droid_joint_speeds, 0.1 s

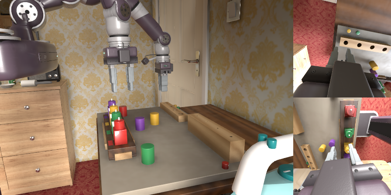R joints -32 15 43 99 -2 24 115, 344 -14 183, 0 -2 -100, -99 -17 0, 42. L joints 8 60 19 57 0 45 -9, 571 262 116, 0 0 -100, -1 -100 0, 27. Torso joints 808. Base. Camera 262 -658 291, 23 95 -22, 97 -25 -4

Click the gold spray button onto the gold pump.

[0.71, -0.27, 0.02, 0.32, -0.10, -0.14, -1.68, 0.55, -0.13, 1.01, -0.57, -1.00, 0.00, 0.56, 0.13, 0.71, 0.000, 0.000, 0.000, 0.00]
